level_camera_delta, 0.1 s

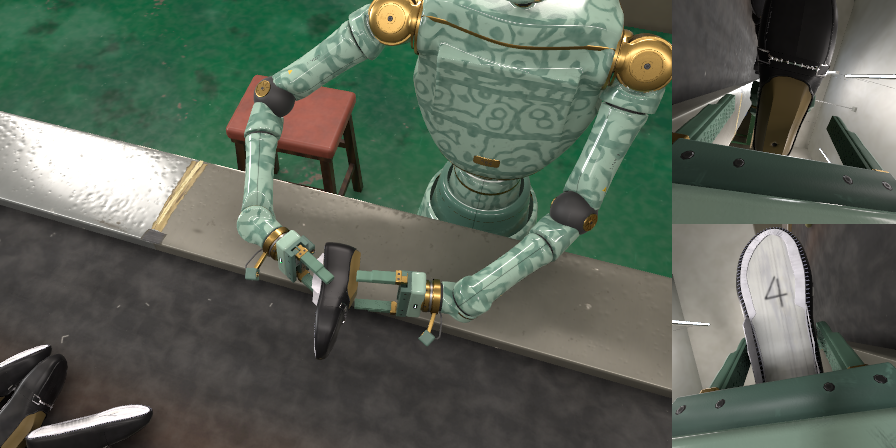R -72 1130 642, 70 8 -71, -7 100 5, 75. L -2 1133 633, -99 -6 9, 5 -100 -4, 110. Camera 2015, -4 82 57, 100 5 0

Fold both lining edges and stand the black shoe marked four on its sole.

R501498500499500500490 L480500499500500500500
